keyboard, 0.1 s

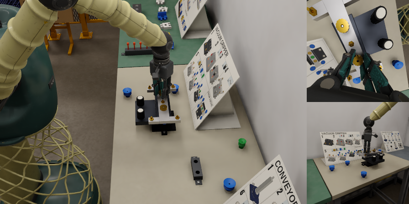R 8 884 1105, 0 100 1, -81 -1 59, 25. Camera 1017, -2 65 76, 100 3 0

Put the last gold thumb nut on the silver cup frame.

> a1 z10
